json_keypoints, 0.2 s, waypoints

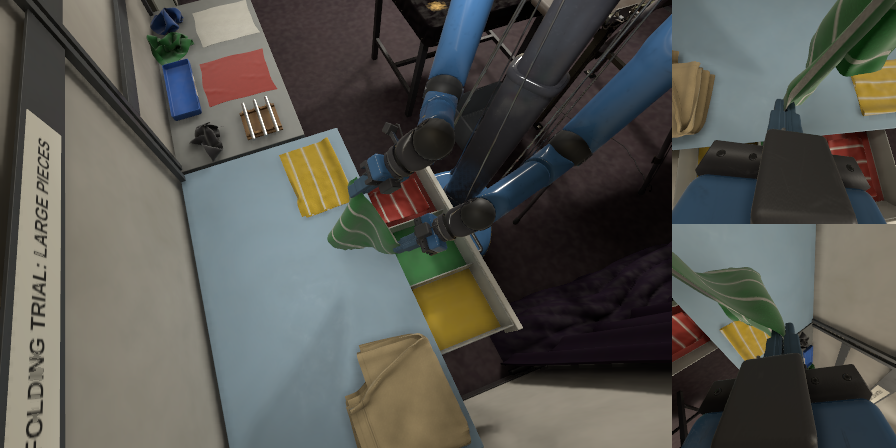R 628 -126 1173, 45 -45 -77, 70 -35 61, 6. L 608 17 996, 59 -47 -65, -66 -75 -6, 4. Base. Camera 923 110 1826, -28 -30 -91, -67 74 -4
{"right": {"points": [574.7, -71.9, 1265.6, 619.1, -121.3, 1164.8, 637.6, -130.6, 1181.0]}, "left": {"points": [536.7, 73.1, 1074.2, 600.3, 7.9, 995.1, 615.7, 25.6, 996.4]}, "base": [0.0, 0.0, 0.000]}

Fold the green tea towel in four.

{"right": {"points": [574.7, -85.0, 1262.9, 621.5, -134.6, 1163.6, 635.7, -141.7, 1175.9]}, "left": {"points": [556.5, 77.6, 1079.2, 610.3, 6.3, 998.0, 629.9, 23.1, 1000.4]}, "base": [-0.1, 0.1, 0.000]}
